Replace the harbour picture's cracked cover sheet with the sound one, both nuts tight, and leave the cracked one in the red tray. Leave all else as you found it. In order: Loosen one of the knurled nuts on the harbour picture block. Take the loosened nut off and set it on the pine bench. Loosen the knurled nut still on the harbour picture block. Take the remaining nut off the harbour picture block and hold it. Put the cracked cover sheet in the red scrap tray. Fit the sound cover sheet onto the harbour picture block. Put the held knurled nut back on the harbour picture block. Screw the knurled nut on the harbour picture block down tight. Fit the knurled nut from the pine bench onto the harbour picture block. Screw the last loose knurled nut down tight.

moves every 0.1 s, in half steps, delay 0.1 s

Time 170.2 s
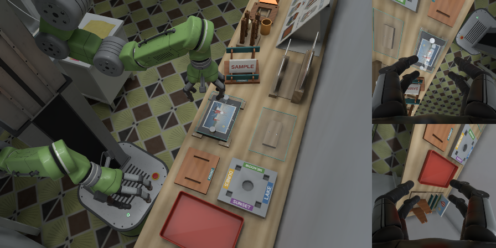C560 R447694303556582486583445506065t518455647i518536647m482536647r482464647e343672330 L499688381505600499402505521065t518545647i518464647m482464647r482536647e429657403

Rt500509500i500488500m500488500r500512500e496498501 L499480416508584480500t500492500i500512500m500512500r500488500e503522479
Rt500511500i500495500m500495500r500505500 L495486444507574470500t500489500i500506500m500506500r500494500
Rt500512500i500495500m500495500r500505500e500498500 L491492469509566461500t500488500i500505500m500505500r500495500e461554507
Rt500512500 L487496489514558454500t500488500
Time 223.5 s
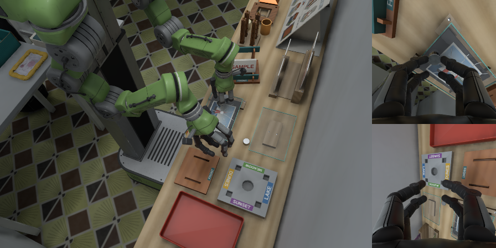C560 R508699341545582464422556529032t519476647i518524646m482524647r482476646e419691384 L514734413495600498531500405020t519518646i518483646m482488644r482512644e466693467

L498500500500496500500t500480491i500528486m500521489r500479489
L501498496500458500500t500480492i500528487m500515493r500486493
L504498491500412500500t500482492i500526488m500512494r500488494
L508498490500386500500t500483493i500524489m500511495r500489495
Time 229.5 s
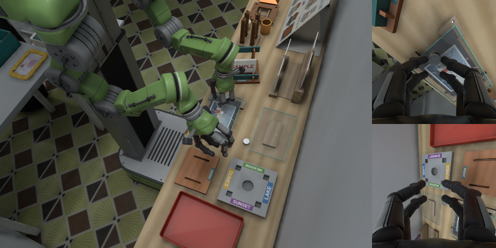C560 R508699341545582464422556529032t519476647i518524646m482524647r482476646e418690384 L514734413495600498533500406023t518520647i518481646m482481646r482519646e466693467

L499498502t500488496i500516494m500516494r500483494
Lt500480491i500528487m500527487r500473487
L500498500500488500500t500477489i500530484m500527485r500473485
L503498493500446500500t500477489i500531485m500519490r500481490
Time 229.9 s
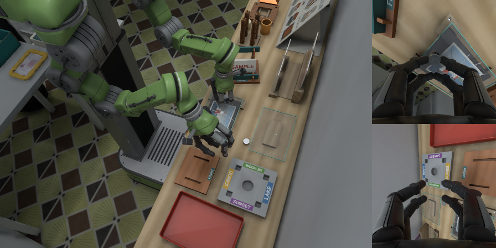C560 R508699341545582464422556529032t519476647i518524646m482524647r482476646e419690384 L514734413495600498534500406019t518518646i518484645m482495641r482505641e466693467

L507498488500402500500t500479491i500528487m500516492r500484492
L512496489500380498500m500515493r500485493
L515496493500376498500t501481492i500526488m500514493r500486493
L516498496500376500500t501482493i500524490m500512494r500488494
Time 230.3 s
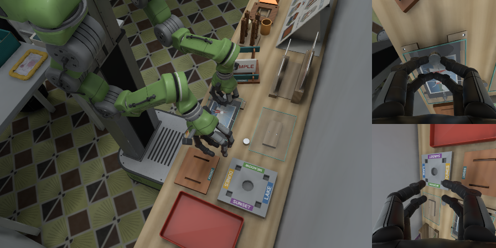C560 R508699341545582464422556529032t519476647i518524646m482524647r482476646e419690384 L516734410497600495591500458018t518518646i518484646m482495642r482505642e466690467

L516498500500378500500t501484494i500521492m500510496r500490496
R499498502 L515498505500378498500t500485494i500519492m500508496r500492496
L514498509500378498500t500486495i500517493m500506497r500494497
L513498513500376500500t500488496i500515494m500504498r500496498
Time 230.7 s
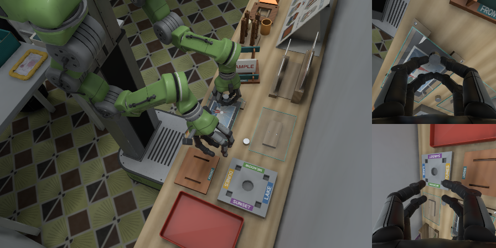C560 R508699341545582464422556529032t519476647i518524646m482524647r482476646e419690384 L520734410502600495590500544019t518518646i518483646m482494642r482506643e466687467

L510500516500376502500t500489496i500514495m500503499r500497499e500492502
L506500519502378500500t500490496i500512495m500502499r500498499
L503500520502378500500t500491497i500511497m500501500r500499500
L499498521500378500500i500510497m500499500r500501500
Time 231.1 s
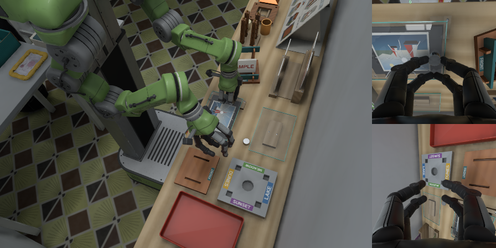C560 R508699341545582464422556529032t519476647i518524646m482524647r482476646e419690384 L523734413505600499522500598020t518518647i518483646m482493643r482507643e465684468

L495500522500378500500t501492497
L490500519500378502500
L486500518500376502500t501493498i500510497m500499501r500501501
L483500514500376500500
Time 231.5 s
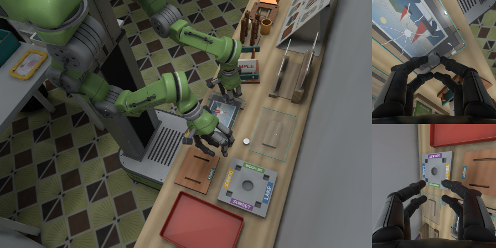C560 R508699341545582464422556529032t519476647i518524646m482524647r482476646e419690384 L522734417504600503437500578020t518518646i518482647m482492643r482508643e464680469

L482500512500378500500i500511496m500501500r500499500
L479500507500378500500m500501500r500499500e497490503
L478500503500378502500t500495498i500508497m500498500r500502500e499500502
L479500499500378502500t500496499i500507498m500496501r500504501e498502500
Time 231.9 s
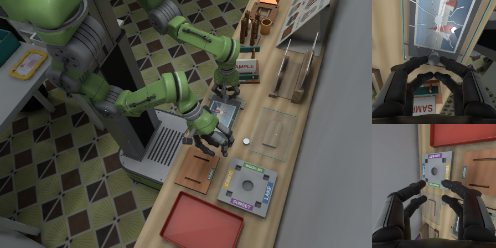C560 R508699341545582464422556529032t519476647i518524646m482524647r482476646e419691384 L518734419500600505400500500020t519517647i518481647m482492644r482508644e463677470

L481500496500378500500t500498499i500506498m500495501r500505501e498500500
L482500492500378500500t500497499m500497501r500503501e498500500
L484498491500388500500t500495498i500510497m500501500r500499500e500500500
L490494494500432500500t500491497i500514496m500507498r500493498e500500500
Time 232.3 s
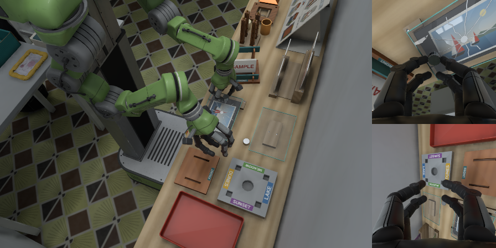C560 R508699341545582464422556529032t519476647i518524646m482524647r482476646e419690384 L515734418496600503435500424021t518518647i518481647m482488645r482512645e463677470

L495490497500474500500t500490496i500516494m500509496r500491496
L498484499m500507497r500493497
L498482500t500492497i500512495m500501499r500499499
Lt500493498i500511497m500499501r500501501
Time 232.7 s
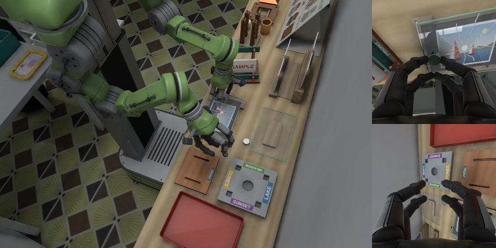C560 R508699341545582464422556529032t519476647i518524646m482524647r482476646e419690384 L514731417496600503444500417019t519518646i518482646m482493643r482507643e463676470

Lt500494498i500510497m500498501r500502501
hold
Li500509497
Rt500499500i500501501m500501500r500499501 Lt500495498i500508497m500498501r500502501
Rt500485502i500514503m500514502r500486503 L498498500
